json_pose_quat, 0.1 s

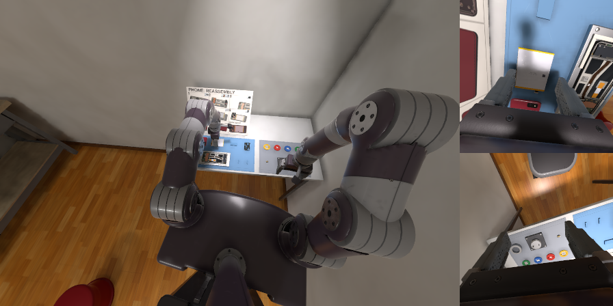R 328 -178 245, 0 0 -100, 0 100 0, 94. L 544 249 48, -1 0 -100, -98 -18 1, 70. Base. Camera 8 17 896, 48 13 -87, 25 -97 0
{"right": {"position": [0.328, -0.178, 0.245], "rotation": [0.001, 0.000, -1.000, 0.000], "gripper": 0.094}, "left": {"position": [0.544, 0.249, 0.048], "rotation": [0.006, 0.767, -0.642, -0.004], "gripper": 0.070}, "base": [0.000, 0.000, 0.000]}

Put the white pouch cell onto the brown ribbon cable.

{"left": {"position": [0.551, 0.251, 0.040], "rotation": [0.002, 0.766, -0.642, -0.001]}}
